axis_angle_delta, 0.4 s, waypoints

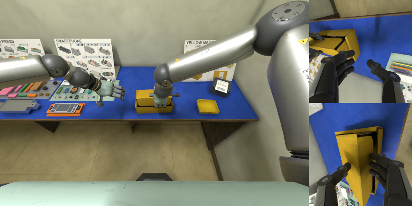R 572 -27 114, 50 3 -87, -87 -5 -50, 45, tips 0 -33 145, 23 30 146, 0 30 146, -23 30 147. L 563 206 154, 35 -40 -85, 20 92 -35, 30, tips 0 25 145, 23 -23 146, 0 -23 147, -23 -22 146. Base. Head 0 52. Camera 130 2 641, 61 0 -79, 0 -100 0

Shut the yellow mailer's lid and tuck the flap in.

right position: -0.3 0.0 -0.3; rotation: -0.05 1.00 0.03 1.1; gripper: 4.7; thumb: 0.0 -0.1 0.0; index: 0.0 0.1 0.0; middle: 0.0 0.1 0.0; ring: 0.0 0.1 0.0
left position: 0.0 0.0 0.0; gripper: 3.0; thumb: 0.0 0.0 0.0; index: 0.0 0.0 0.0; ring: 0.0 0.0 0.0
base: 0.0 0.0 0.0
